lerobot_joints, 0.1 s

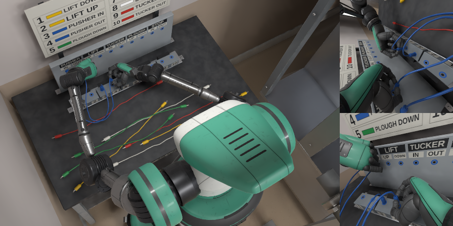R joints 39 12 -46 71 43 -34 47, 593 79 78, 3 74 -67, 100 0 4, 2, tips 18 35 106, 18 58 108, 7 45 62, -10 43 55, -22 43 50. L joints 44 19 -21 73 48 -69 -96, 659 174 142, 67 17 -72, 1 97 24, 3, tips 18 -34 107, 18 -57 108, 7 -46 62, -10 -44 55, -22 -42 50. Torso joints 359. Base. Camera -141 326 1492, 31 -26 -91, -51 -86 7
{"right_j1.pos": 38.8, "right_j2.pos": 11.6, "right_j3.pos": -45.6, "right_j4.pos": 71.4, "right_j5.pos": 43.3, "right_j6.pos": -33.9, "right_j7.pos": 47.5, "right_grip.pos": 2, "right_thumb_x.pos": 17.7, "right_thumb_y.pos": 34.6, "right_thumb_z.pos": 106.3, "right_index_x.pos": 18.3, "right_index_y.pos": 58.1, "right_index_z.pos": 108.0, "right_middle_x.pos": 6.5, "right_middle_y.pos": 45.2, "right_middle_z.pos": 62.0, "right_ring_x.pos": -10.3, "right_ring_y.pos": 43.4, "right_ring_z.pos": 54.8, "right_little_x.pos": -22.4, "right_little_y.pos": 42.7, "right_little_z.pos": 49.9, "left_j1.pos": 44.3, "left_j2.pos": 18.6, "left_j3.pos": -21.0, "left_j4.pos": 73.3, "left_j5.pos": 48.2, "left_j6.pos": -69.4, "left_j7.pos": -95.8, "left_grip.pos": 3, "left_thumb_x.pos": 18.1, "left_thumb_y.pos": -33.8, "left_thumb_z.pos": 106.7, "left_index_x.pos": 18.3, "left_index_y.pos": -57.1, "left_index_z.pos": 108.2, "left_middle_x.pos": 6.6, "left_middle_y.pos": -45.6, "left_middle_z.pos": 61.6, "left_ring_x.pos": -10.3, "left_ring_y.pos": -43.9, "left_ring_z.pos": 55.0, "left_little_x.pos": -22.2, "left_little_y.pos": -42.2, "left_little_z.pos": 49.9, "t1.pos": 359.4, "forward.pos": 0.0, "left.pos": 0.0, "turn_left.pos": 0.0}

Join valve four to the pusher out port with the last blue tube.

{"right_j1.pos": 38.7, "right_j2.pos": 11.5, "right_j3.pos": -45.7, "right_j4.pos": 71.3, "right_j5.pos": 43.1, "right_j6.pos": -33.8, "right_j7.pos": 47.5, "right_grip.pos": 0, "right_thumb_x.pos": 18.6, "right_thumb_y.pos": 45.0, "right_thumb_z.pos": 100.5, "right_index_x.pos": 20.3, "right_index_y.pos": 48.1, "right_index_z.pos": 102.1, "right_middle_x.pos": 6.5, "right_middle_y.pos": 45.0, "right_middle_z.pos": 62.4, "right_ring_x.pos": -10.5, "right_ring_y.pos": 43.8, "right_ring_z.pos": 54.2, "right_little_x.pos": -22.0, "right_little_y.pos": 42.7, "right_little_z.pos": 49.9, "left_j1.pos": 44.8, "left_j2.pos": 18.7, "left_j3.pos": -21.0, "left_j4.pos": 72.8, "left_j5.pos": 49.1, "left_j6.pos": -69.8, "left_j7.pos": -97.1, "left_grip.pos": 0, "left_thumb_x.pos": 18.9, "left_thumb_y.pos": -45.1, "left_thumb_z.pos": 99.9, "left_index_x.pos": 20.5, "left_index_y.pos": -46.2, "left_index_z.pos": 101.3, "left_middle_x.pos": 6.6, "left_middle_y.pos": -45.6, "left_middle_z.pos": 62.4, "left_ring_x.pos": -10.4, "left_ring_y.pos": -43.8, "left_ring_z.pos": 55.6, "left_little_x.pos": -21.3, "left_little_y.pos": -42.2, "left_little_z.pos": 50.8, "t1.pos": 359.4, "forward.pos": 0.0, "left.pos": 0.0, "turn_left.pos": 0.0}
